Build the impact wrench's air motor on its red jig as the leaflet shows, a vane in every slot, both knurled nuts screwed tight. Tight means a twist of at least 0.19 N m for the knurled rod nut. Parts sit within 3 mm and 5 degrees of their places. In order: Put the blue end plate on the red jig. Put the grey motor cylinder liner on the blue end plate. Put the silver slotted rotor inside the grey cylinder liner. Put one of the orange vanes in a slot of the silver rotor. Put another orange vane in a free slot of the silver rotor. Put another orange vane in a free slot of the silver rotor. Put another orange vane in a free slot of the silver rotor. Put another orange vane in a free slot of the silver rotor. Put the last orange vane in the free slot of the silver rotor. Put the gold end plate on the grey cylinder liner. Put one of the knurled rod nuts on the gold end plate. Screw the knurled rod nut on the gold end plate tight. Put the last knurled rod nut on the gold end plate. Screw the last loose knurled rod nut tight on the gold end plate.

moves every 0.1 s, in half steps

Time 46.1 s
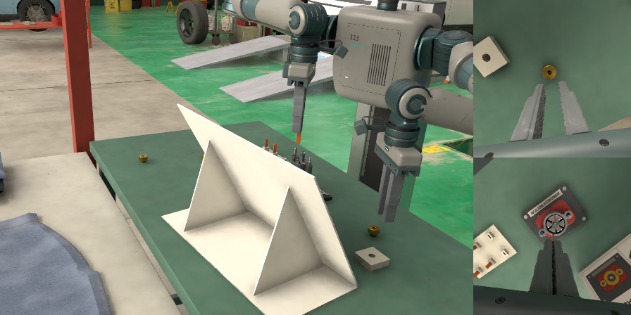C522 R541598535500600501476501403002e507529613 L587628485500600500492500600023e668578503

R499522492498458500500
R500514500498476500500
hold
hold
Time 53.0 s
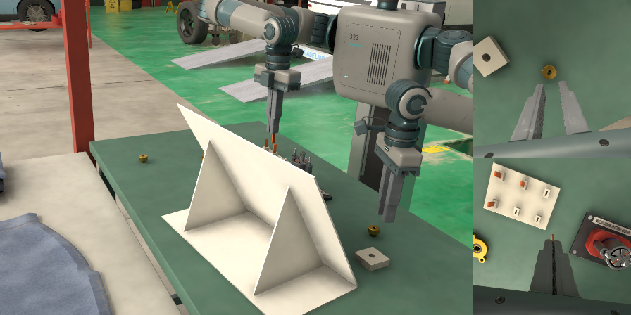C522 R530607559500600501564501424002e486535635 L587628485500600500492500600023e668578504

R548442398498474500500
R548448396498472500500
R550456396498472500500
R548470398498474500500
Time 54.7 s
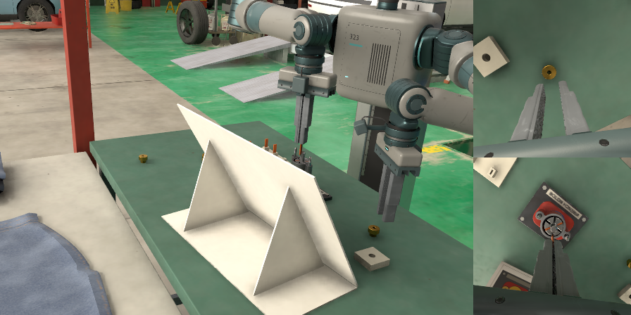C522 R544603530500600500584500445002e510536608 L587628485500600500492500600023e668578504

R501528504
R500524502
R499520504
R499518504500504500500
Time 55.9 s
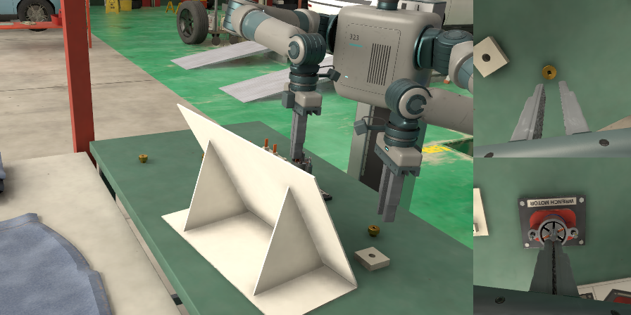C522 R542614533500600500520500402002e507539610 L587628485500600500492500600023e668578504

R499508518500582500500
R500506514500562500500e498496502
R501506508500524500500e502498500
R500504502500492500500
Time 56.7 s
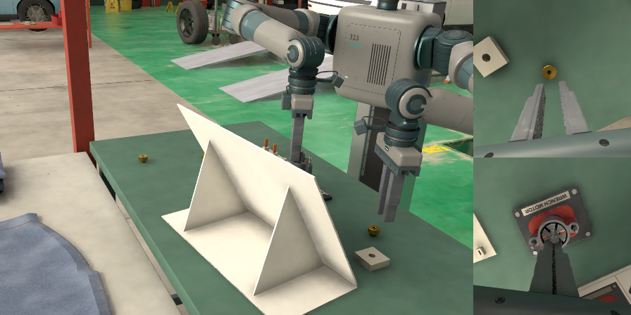C522 R542616534500600500498500400002e506539611 L587628485500600500492500600023e668578504

hold
R500498502
hold
hold
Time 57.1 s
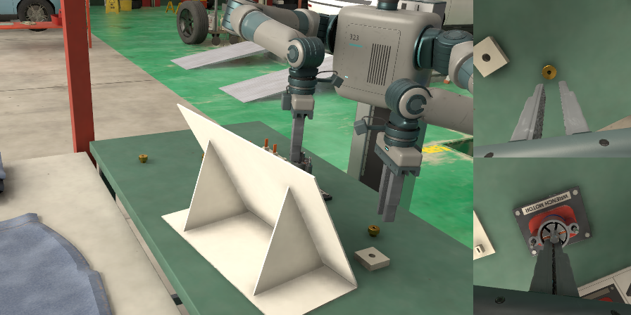C522 R542616534500600500499500400002e506539611 L587628485500600500492500600023e668578504

R500498502500500500515
R500498502500500500509
hold
hold
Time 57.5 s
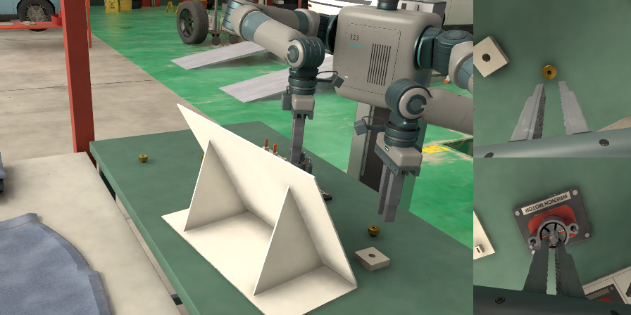C522 R542616534500600501499501400011e506539611 L587628485500600500492500600023e668578504

hold
hold
R498470512500494500500
R496446527500488500500
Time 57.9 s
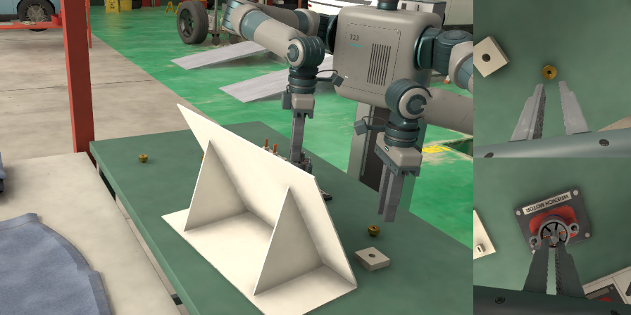C522 R541614534500600501501501400011e506538611 L587628485500600500492500600023e668578504

R492430560498480500500
R487440595500476500500
R481462622500474500500
R479484634502474498500
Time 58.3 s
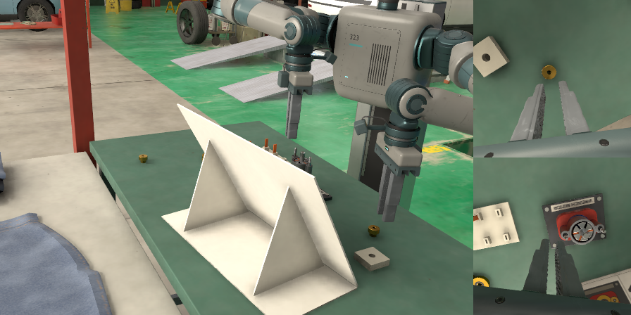C522 R540606547499600500513500401011e498531621 L587628485500600500492500600023e668578504

R479508638502472498500
R479524638502472500500e432508592
R481538636502472500500e438516590
R482550632502474500500e444524587
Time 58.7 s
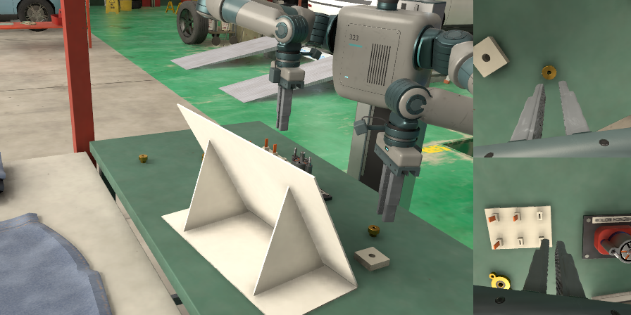C522 R536609572499600499530499405011e486531637 L587628485500600500492500600023e668578504

R485562619502474500500
R486572603502476498500
R490568572502478498500
R494560545502484500500
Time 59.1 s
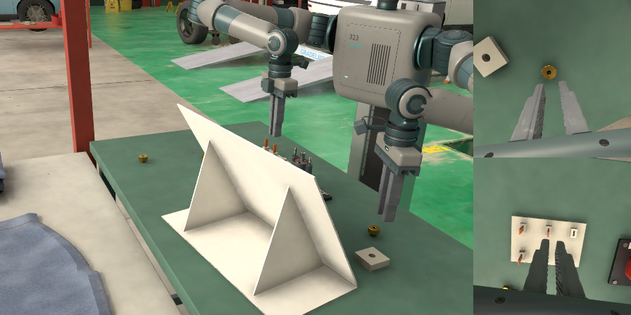C522 R533621588500600499543499410011e478538650 L587628485500600500492500600023e668578504

R499538520502490500500
hold
hold
hold
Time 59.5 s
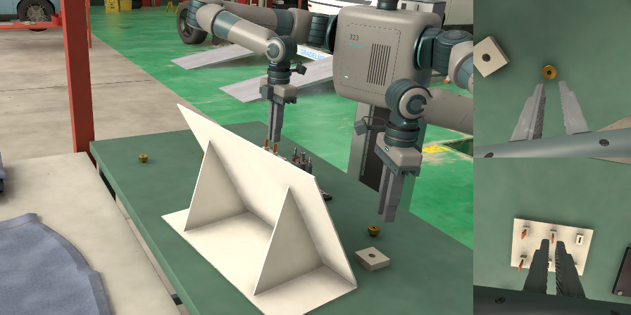C522 R533625589500600500546500411011e477542651 L587628485500600500492500600023e668578504

R500510502500500500504
R500520502
R500526502
R500522502
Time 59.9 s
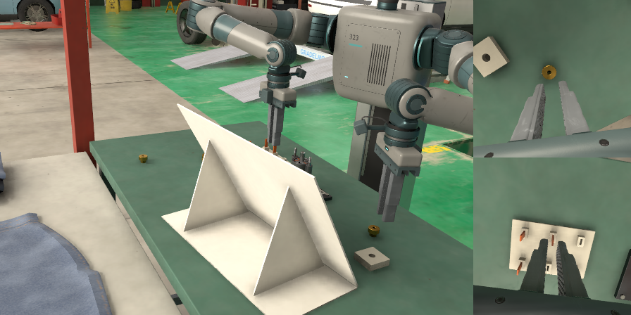C522 R533628589500600500546500411015e477543650 L587628485500600500492500600023e668578504

R500514502
hold
hold
hold
R500498502500498500485
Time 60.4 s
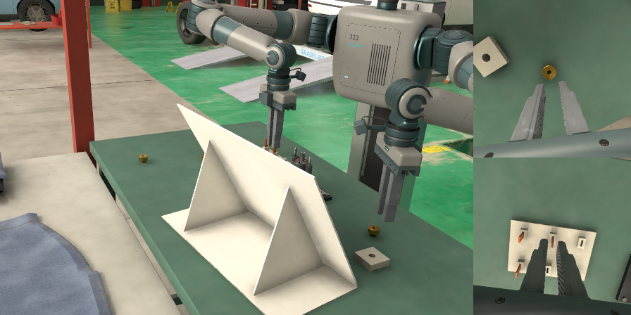C522 R533629589500600500546500411015e477545650 L587628485500600500492500600023e668578504

hold
hold
hold
R501494504
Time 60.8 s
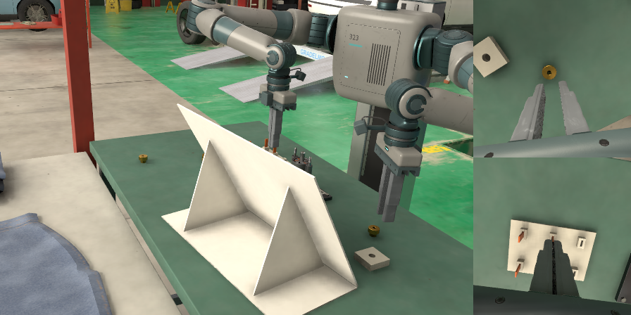C522 R533629589500600501547500412002e477545650 L587628485500600500492500600023e668578504

R500476502
R501452496e506464499
R504426471498492500500e516450484
R510412444500482500500e527446462
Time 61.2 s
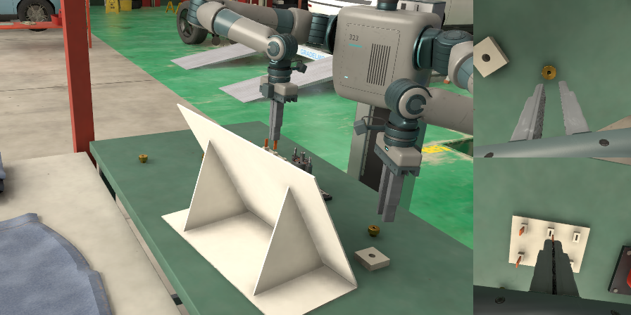C522 R533623588500600500547500412002e477540650 L587628485500600500492500600023e668578504

R516412417500476500500e538460438
R518420400500474500500e544468427
R521428392500472500500e551474420
R520434388498472500500e557476417
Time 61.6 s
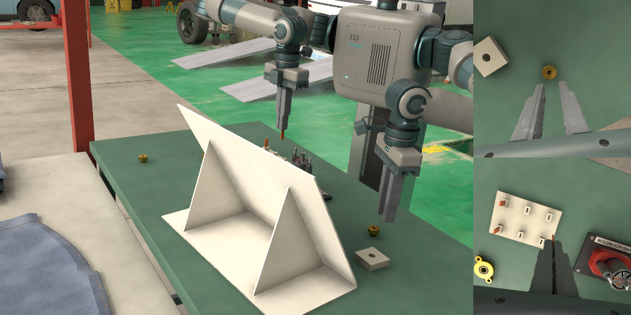C522 R537608569501600501562501421002e484533638 L587628485500600500492500600023e668578504

R522440384498472500500
R521446382498472500500
R521454380498472500500
R521464378496472501500
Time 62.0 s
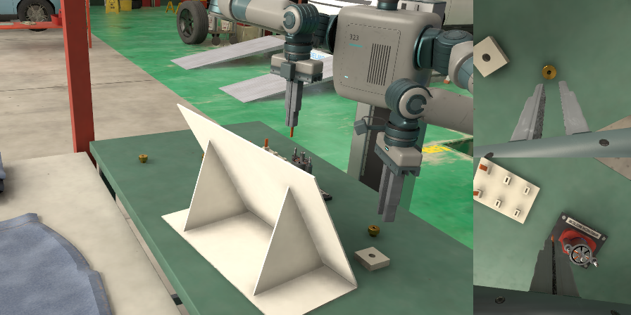C522 R540599549501600502574500433002e496530624 L587628485500600500492500600023e668578504

R521478382496474503500
R519496392496476503500
R513516421498480502500
R507530452498484500500
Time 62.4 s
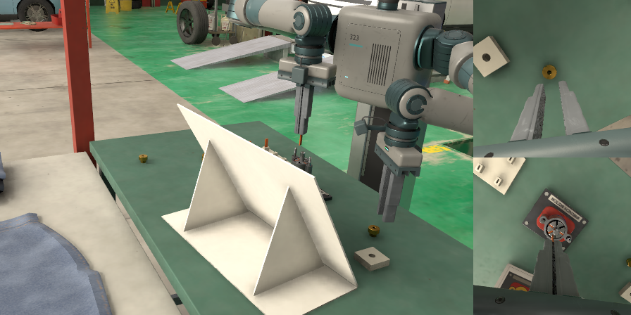C522 R544598531500600501583501443002e509532610 L587628485500600500492500600023e668578504

R501528480
hold
hold
hold
hold
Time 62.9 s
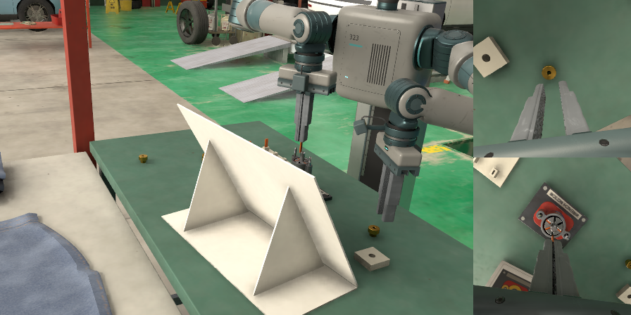C522 R544601530500600501584500446002e510535608 L587628485500600500492500600023e668578504

R501506504498498500500
R501514504
R499524504
R501528504
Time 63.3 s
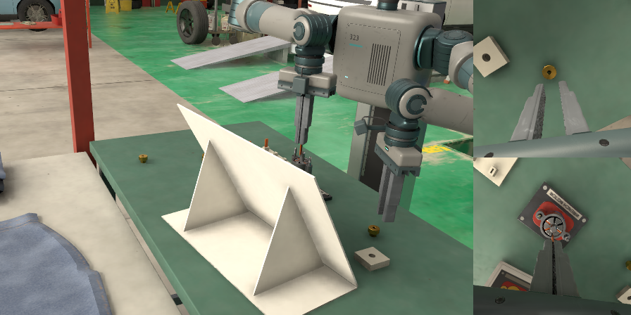C522 R544604530500600500585500447002e510536608 L587628485500600500492500600023e668578504

R501528504
R500526502
R500524502
R501524504
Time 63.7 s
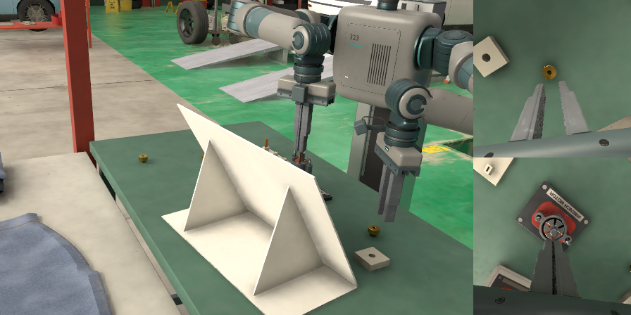C522 R544609529500600500585500447002e509539608 L587628485500600500492500600023e668578504

R501530504
R501534504
R501532504
R501526504
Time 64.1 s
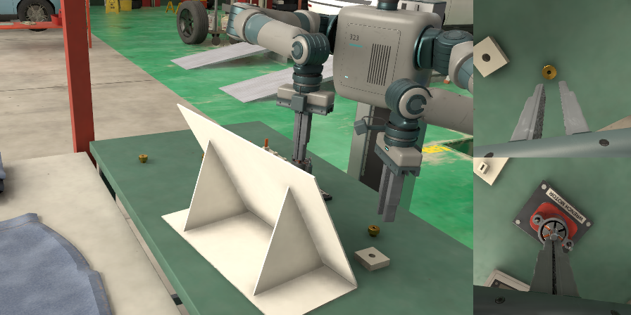C522 R544614530500600500585500447002e509542608 L587628485500600500492500600023e668578504

R499516504
hold
hold
hold
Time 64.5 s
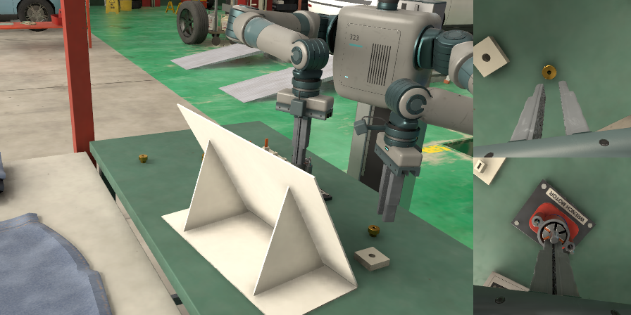C522 R544616530500600500584500447002e508544608 L587628485500600500492500600023e668578504

R501498504500500502514
R501498504500500502509
hold
R500496502500500500500
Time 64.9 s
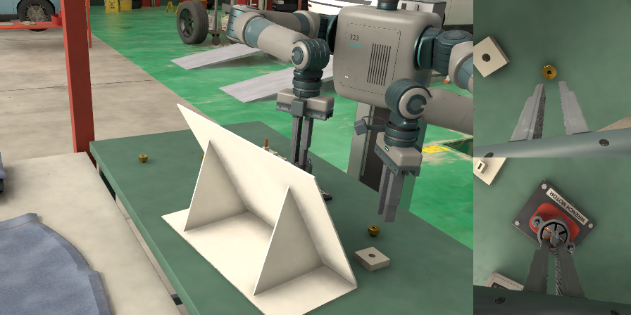C522 R544617530500600500584500446011e509543608 L587628485500600500492500600023e668578504

hold
hold
hold
R501472504
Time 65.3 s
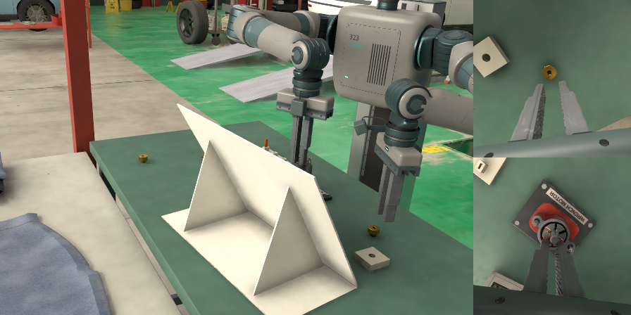C522 R544616530500600500584500446011e509543608 L587628485500600500492500600023e668578504

R499446508
R490426528500508500500e487456520
R477428554500514500500e465450541
R462452584500520500500
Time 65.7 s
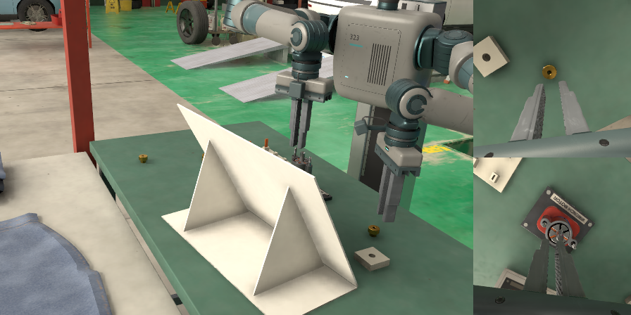C522 R542605535500600500582500442011e507537611 L587628485500600500492500600023e668578504

R452478604500522500500
R446504615500524500500
R446516619502524498500
R446524619502526498500
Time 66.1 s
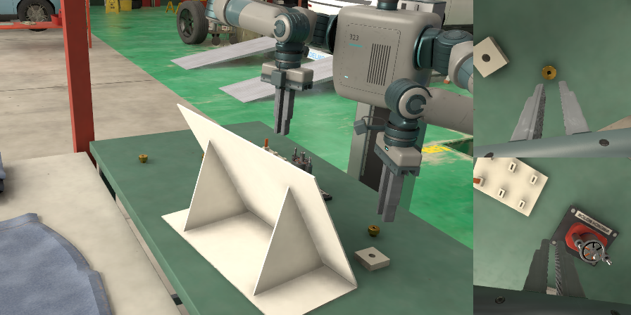C522 R533605553500600499573500432011e493534626 L587628485500600500492500600023e668578504

R448528619502526498500
R448534617502526500500e437512598
R448538617502524500500e443512599
R450540614502524500500
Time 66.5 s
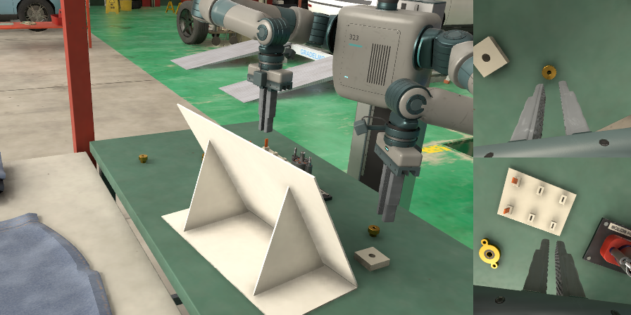C522 R524611572500600499562500422011e481535643 L587628485500600500492500600023e668578504

R449544612502524500500
R454548604502524500500
R459550593502522500500
R469548569500518500500
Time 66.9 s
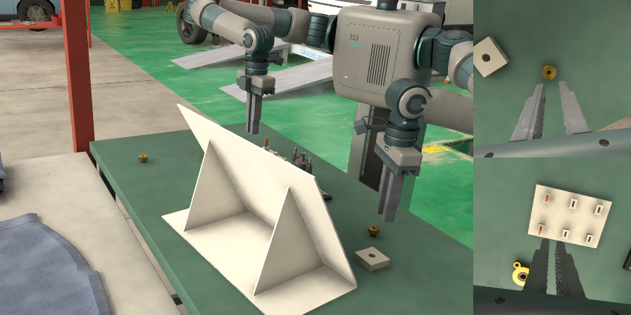C522 R516620589500600500551500414011e474540660 L587628485500600500492500600023e668578504

R480544545500514500500
R491530523
R497514510
hold
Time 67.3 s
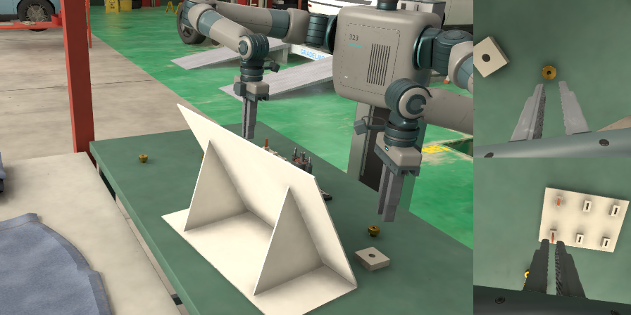C522 R514625593500600500547500412011e471544666 L587628485500600500492500600023e668578504

hold
hold
R500510502500500500504
R500520502
R502526502
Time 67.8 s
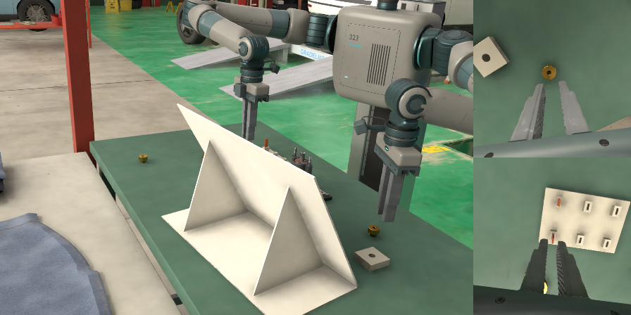C522 R514626593500600500547500411015e471544665 L587628485500600500492500600023e668578504

R500522502
hold
hold
hold
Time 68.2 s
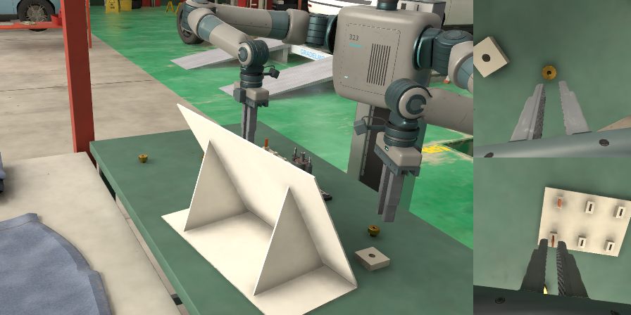C522 R514629593500600500547500411015e471546665 L587628485500600500492500600023e668578504

R502500502
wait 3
R501498504500500500485
hold
hold
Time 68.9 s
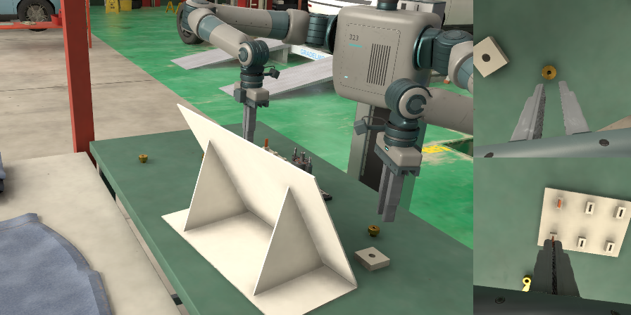C522 R514629593500600500547500411002e471546665 L587628485500600500492500600023e668578504

R500498502
R500496502
R500482502
R502464498500506500500e505476493
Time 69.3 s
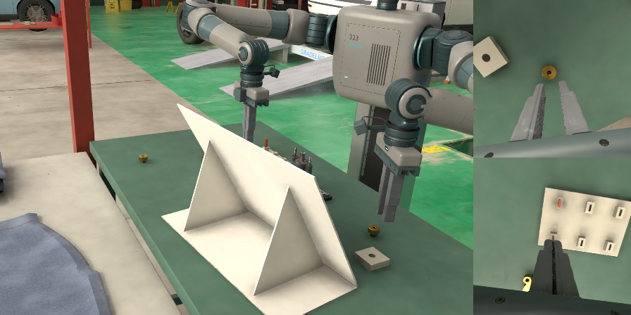C522 R514628593500600500546500411002e471546665 L587628485500600500492500600023e668578504

R513446480500534500500e511462476
R527436460500568500500e518458455
R540434440500594500500e529454431
R546436429500604500500e535456420
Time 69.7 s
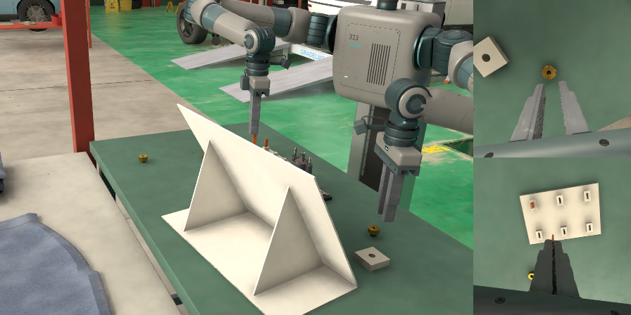C522 R518618586500600500509500400002e474539659 L587628485500600500492500600023e668578504

R551442422500606500500e540456415
R553444422498608500500e545458417
R553448420498608500500e549458418
R553450420498610500500e553458420
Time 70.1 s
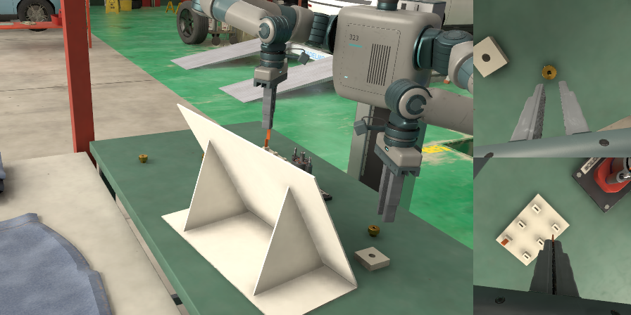C522 R526610574500600501456501410002e481531645 L587628485500600500492500600023e668578504

R553452418498610500500e557458421
R553454418498610500500e562460423
R555458415498608500500e568462422
R555462415498608500500
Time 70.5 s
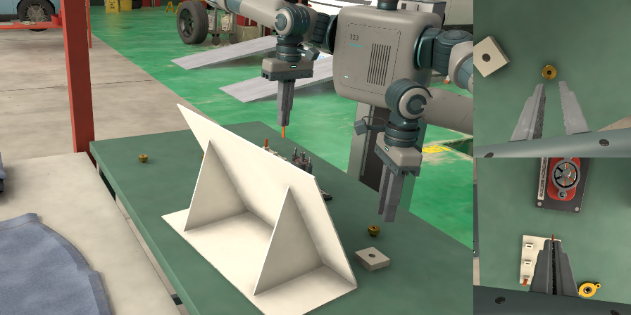C522 R536601558500600501407500462002e492523632 L587628485500600500492500600023e668578504

R557466415498608500500
R557472415498608500500
R551486422498602500500
R545502431498592500500
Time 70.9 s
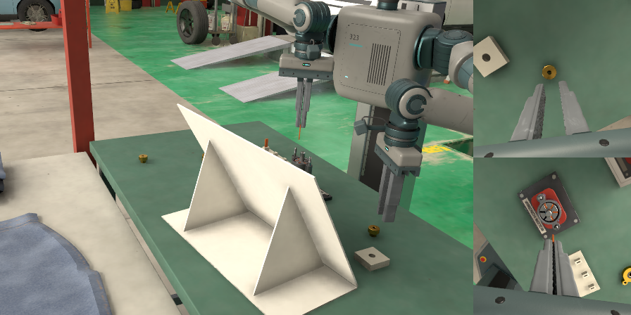C522 R546598543500600501403500524002e505519619 L587628485500600500492500600023e668578504

R530518453498574500500
R518526473498556500500
R507522491498534500500
hold
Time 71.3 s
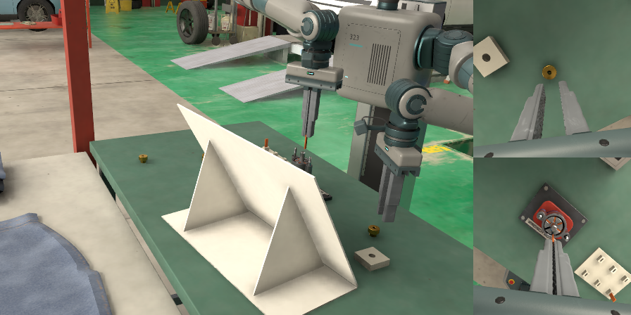C522 R549601538500600500415500553002e511519613 L587628485500600500492500600023e668578504

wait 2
R501498504500500500500
hold
R501502504
R500508502
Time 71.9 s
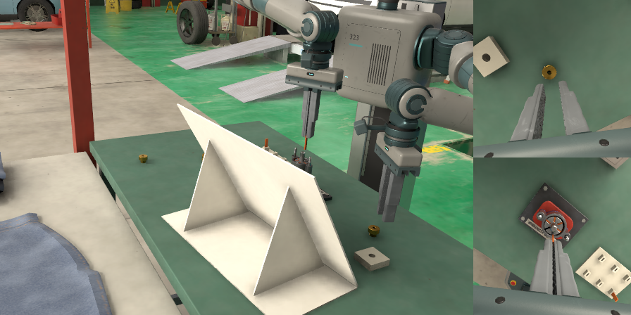C522 R549602538500600500416500554002e511520613 L587628485500600500492500600023e668578504

R500518502
R500526502
R498528502
R498526502
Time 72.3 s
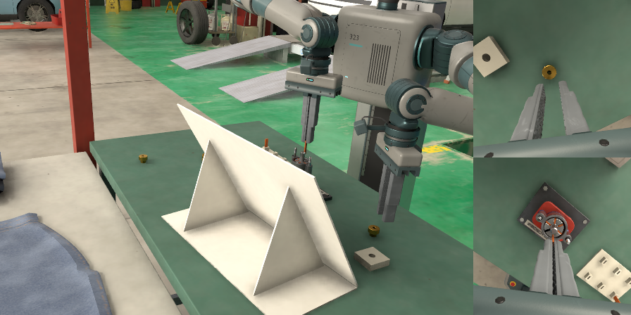C522 R549606538500600500416500553002e511522613 L587628485500600500492500600023e668578504

R498524502
R501524504
R500526502
R500532502
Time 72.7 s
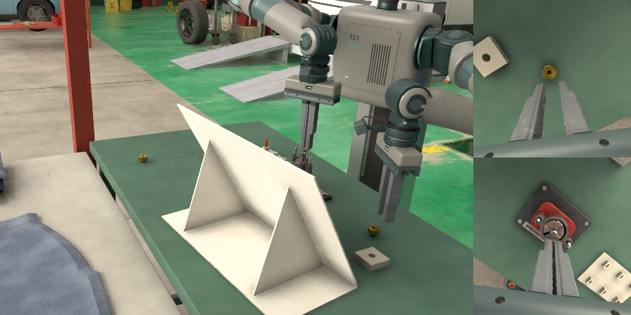C522 R549610538500600500415500553002e510524612 L587628485500600500492500600023e668578504

R500532502
R501530504e503516492
R501522504
hold
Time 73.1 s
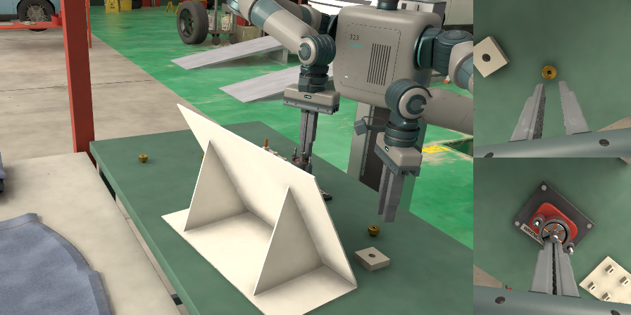C522 R549616538500600500415500553002e510527611 L587628485500600500492500600023e668578504

hold
hold
hold
R498498502500500500514
R498498502500500500509
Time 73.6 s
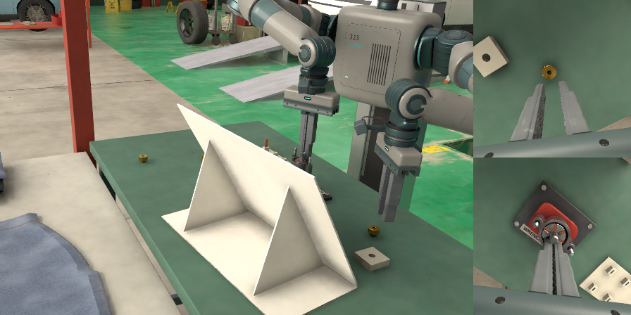C522 R549616538500600500415500553002e510527611 L587628485500600500492500600023e668578504

hold
hold
hold
hold
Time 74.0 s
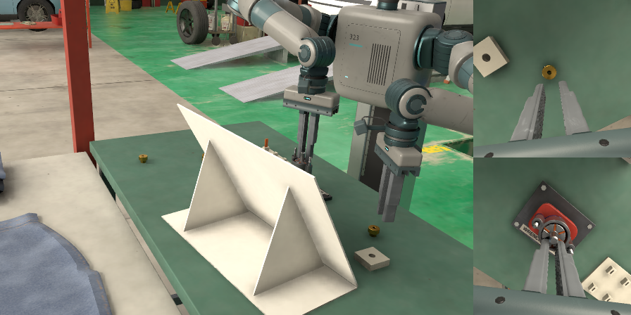C522 R549616538500600500415500553011e510527611 L587628485500600500492500600023e668578504

hold
hold
R501470506500502500500
R498446512500506500500
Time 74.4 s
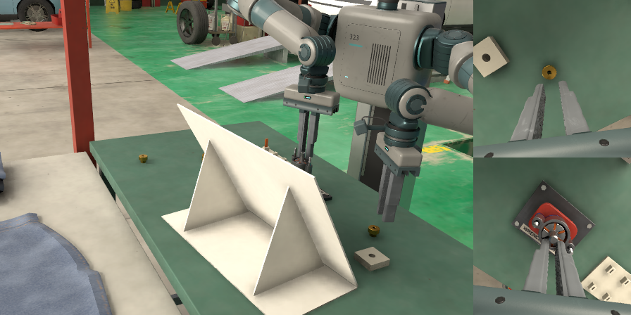C522 R549614538500600500416500554011e510526611 L587628485500600500492500600023e668578504

R488436546500514500500
R478450584500520500500
R468474614500524500500
R464494626500526500500
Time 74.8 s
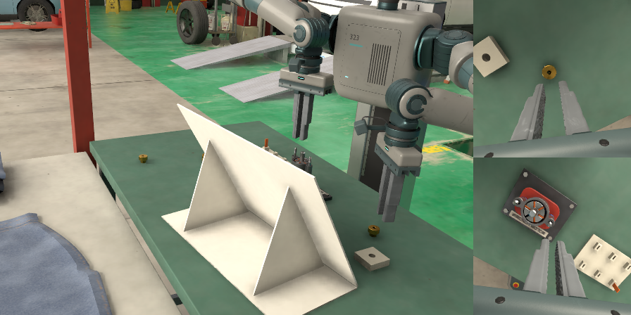C522 R545607551500600500422500563011e504518620 L587628485500600500492500600023e668578504

R462510633500528500500
R464518630502528500500
R464526630502528500500e444486589
R464530630502528500500e448490588
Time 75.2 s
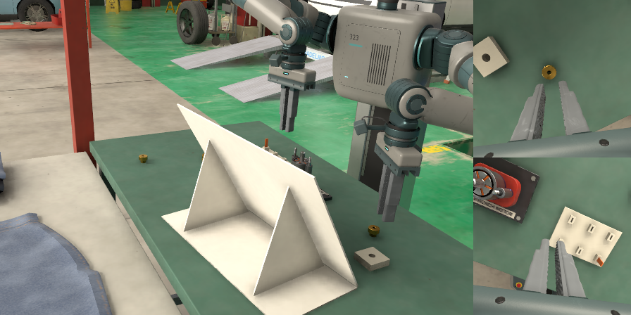C522 R539610572500600499434500575011e493514636 L587628485500600500492500600023e668578504

R464536628502528500500e448496590
R465540626502526500500e450506588
R468544618502526500500e455514581
R473548605502524500500e460520570
